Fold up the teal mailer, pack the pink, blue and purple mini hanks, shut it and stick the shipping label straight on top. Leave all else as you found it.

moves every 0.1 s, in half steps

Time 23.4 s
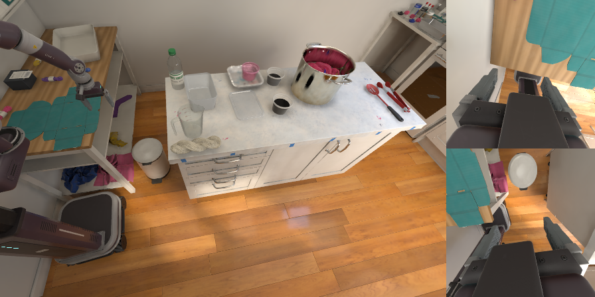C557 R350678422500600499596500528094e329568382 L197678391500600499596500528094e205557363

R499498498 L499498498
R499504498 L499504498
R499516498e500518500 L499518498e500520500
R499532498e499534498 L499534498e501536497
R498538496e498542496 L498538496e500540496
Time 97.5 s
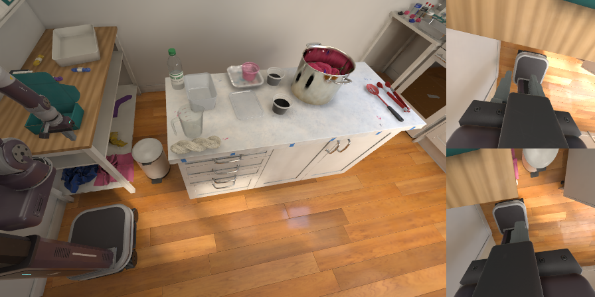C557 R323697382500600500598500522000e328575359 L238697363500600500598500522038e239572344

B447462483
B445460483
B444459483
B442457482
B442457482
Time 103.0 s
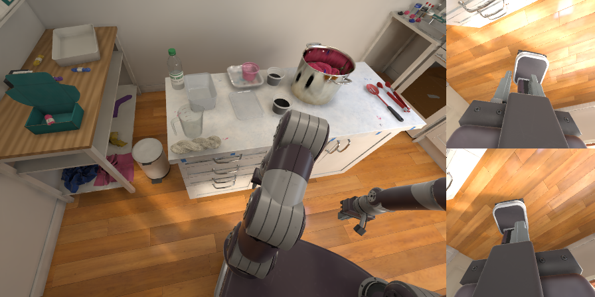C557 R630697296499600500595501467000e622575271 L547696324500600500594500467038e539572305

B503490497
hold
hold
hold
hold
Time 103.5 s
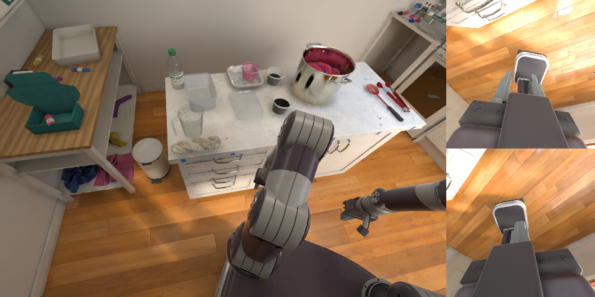C557 R632697295500600500594500467000e625575270 L549696324500600500594500467038e542572305

hold
hold
hold
hold
hold
B501498500
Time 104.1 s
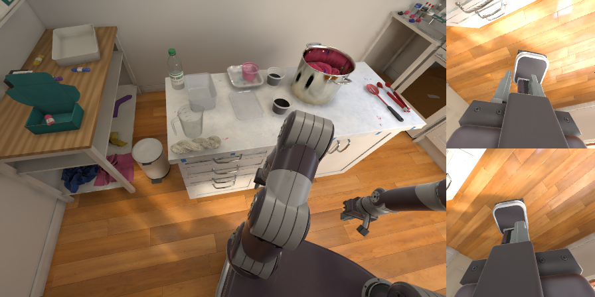C557 R632697295500600500594500467000e625575270 L550696324500600500594500467038e542572305

B504493501
B507488503
B509483503
B512478504
B515474505
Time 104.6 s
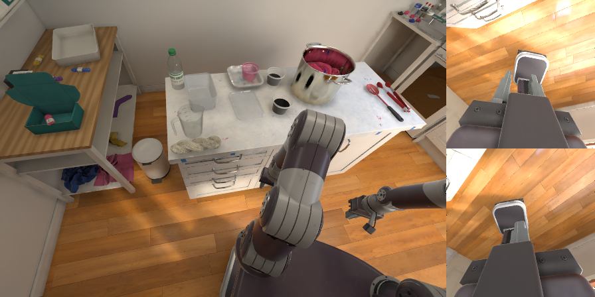C557 R640697297500600500595500468000e633575272 L557696325500600500595500467038e549572306

B517470506
B519465506
B521461507
B524457508
B526454509
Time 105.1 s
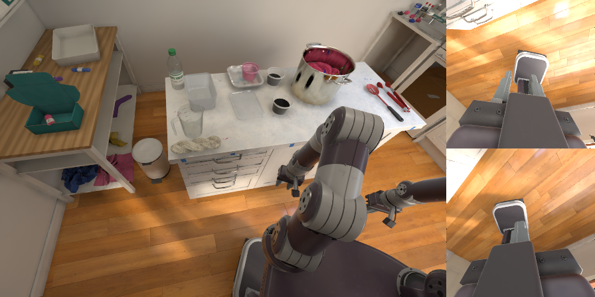C557 R660697303500600500595500470000e654575278 L576696329500600500595500470038e570572309

B528450510
B529447510
B531445510
B532442511
B533440512
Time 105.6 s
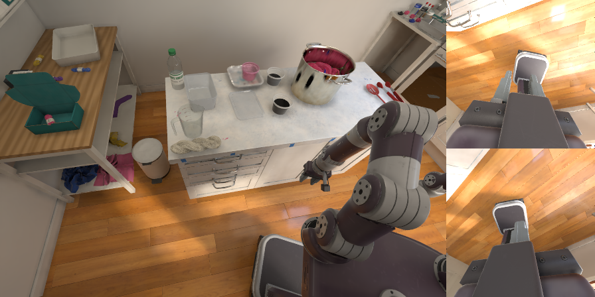C557 R691697313500600500597500474000e686575287 L606696335500600500596500474038e600572315

B534439512
B535438511
B536436512
B536436512
B536435512
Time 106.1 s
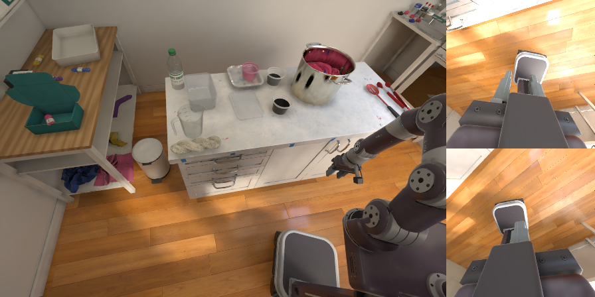C557 R726697325500600500598500478000e722575300 L640696344500600500598500478038e635572324

B536436512
B536436512
B535437512
B535438512
B534440511
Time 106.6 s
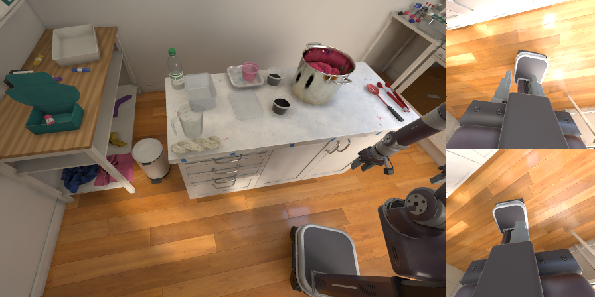C557 R760697340500600500599500483000e757575314 L674696354500600500598500483038e669572334

B532443511
B530445511
B529448510
B528450509
B526454508
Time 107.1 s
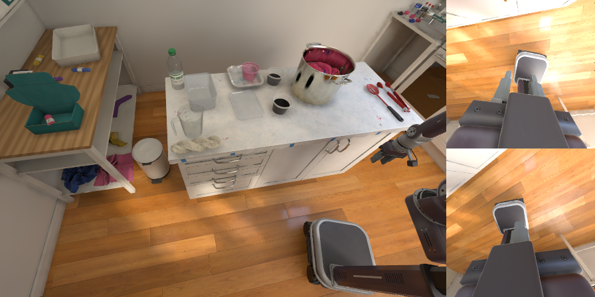C557 R789697353500600500599500487000e787575327 L702696364500600500599500486038e698572344

B524457508
B521461508
B519466507
B517470505
B514474504
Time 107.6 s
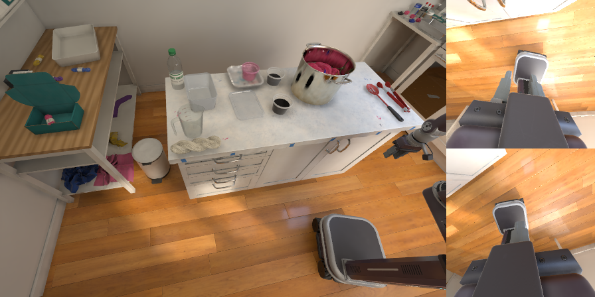C557 R809697363500600500599500489000e808575337 L722696372500600500599500489038e718572351

B511479504
B509484504
B507488502
B504493501
hold
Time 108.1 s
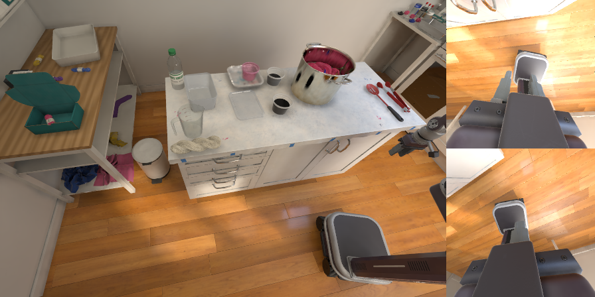C557 R817697367500600500600500490000e816575341 L730696375500600500600500490038e726572354

B501496501
B503490503
B505484504
B507479505
B508473507
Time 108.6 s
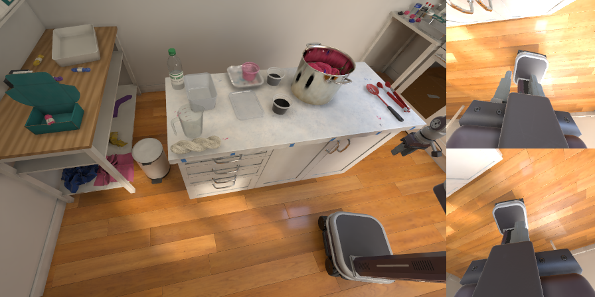C557 R822697369500600500600500492000e822575343 L735697376500600500600500491038e732572355

B510468509
B512463510
B514458511
B515453512
B517449513
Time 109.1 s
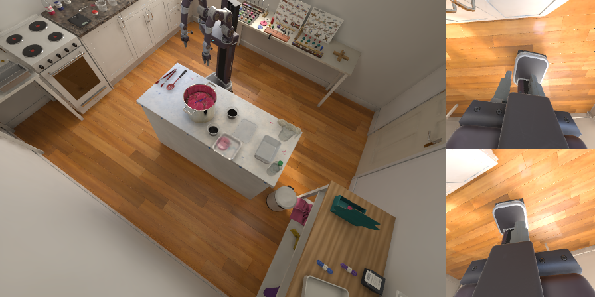C566 R423881724500600500431500573000e438758744 L484880661500600500431500573038e497756676

B518445514
B519442515
B520438516
B521437517
B522434517
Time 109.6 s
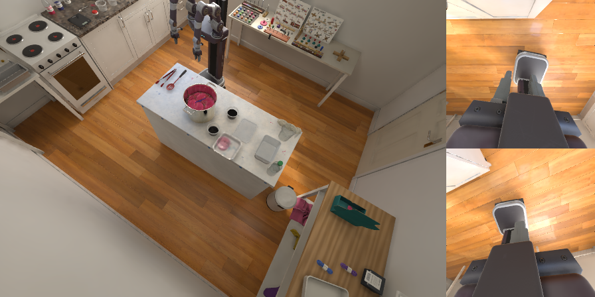C566 R396881735500600500427500569000e409758756 L460880675500600500427500569038e471756691

B522433517
B523431518
B523431518
B523429518
B523431518
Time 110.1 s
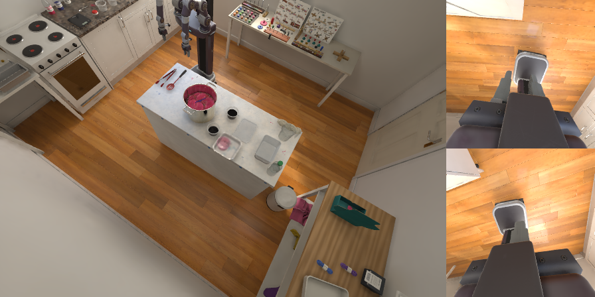C566 R362881745500600500423500564000e374758767 L430880690500600500423500564038e441756707

B523431518
B522432518
B522434517
B521437516
B520439516
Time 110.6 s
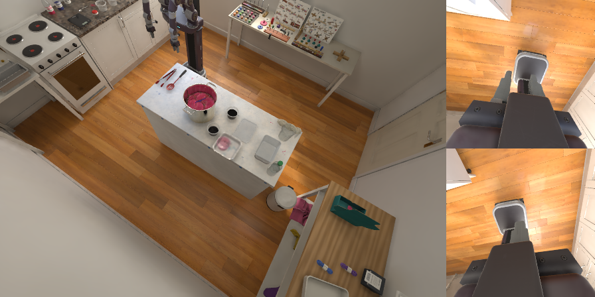C566 R325881754500600500418500558000e339758776 L397880704500600500419500558038e410756720

B519442516
B518446514
B516450513
B515454512
B514458511
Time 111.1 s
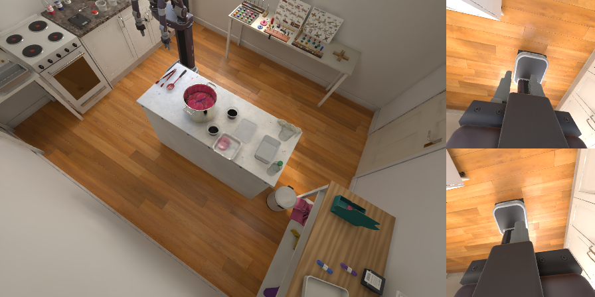C566 R298881758500600500415500553000e311758781 L373880712500600500416500554038e385756729

B512463509
B510468508
B508474507
B507479506
B505485504
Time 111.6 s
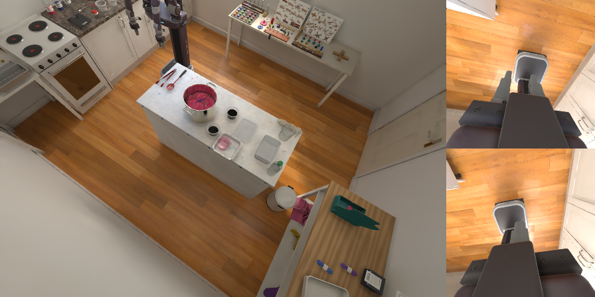C566 R283881760500600500414500551000e295758783 L359880716500600500414500551038e370756733

B503491502
hold
hold
hold
B501500500
